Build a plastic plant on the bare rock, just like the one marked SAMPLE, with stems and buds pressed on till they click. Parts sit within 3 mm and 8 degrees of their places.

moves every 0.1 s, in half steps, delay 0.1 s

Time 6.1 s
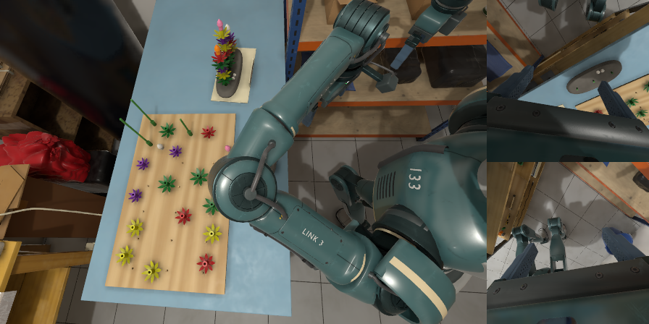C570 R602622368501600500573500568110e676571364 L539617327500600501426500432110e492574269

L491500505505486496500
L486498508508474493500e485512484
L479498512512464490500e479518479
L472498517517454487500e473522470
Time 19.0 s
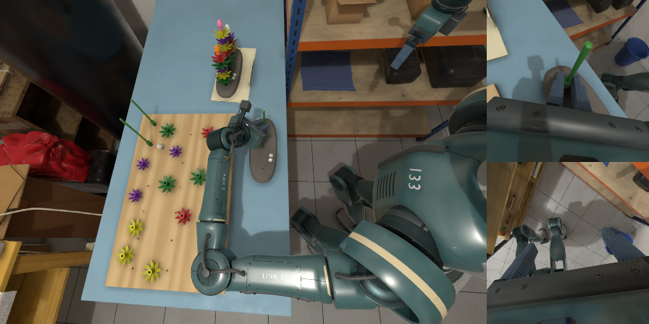C570 R602622368501600500573500568110e676571364 L504659341553564555572500431013e474626236

L500492500500500500509
L500490500
L502492499500500500509
hold
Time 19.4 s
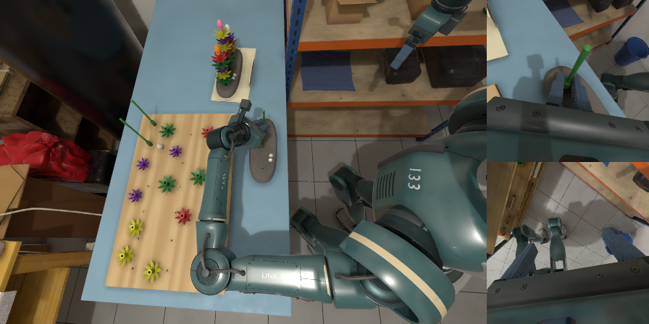C570 R602622368501600500573500568110e676571364 L504659341553565555572500431014e474626236

hold
L499498498502500499516
hold
hold
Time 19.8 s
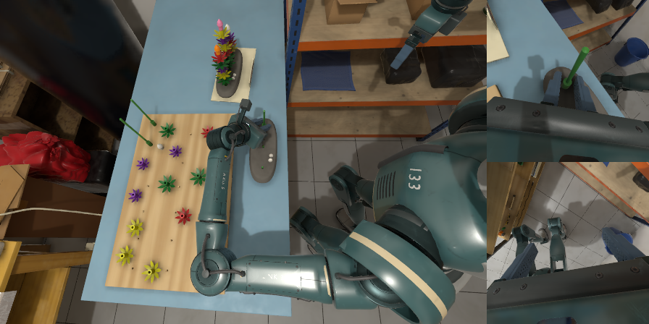C570 R602622368501600500573500568110e676571364 L504658341553564555572500431027e474625236

hold
L498500499
L488488489
L474474474e497480476
L461458459
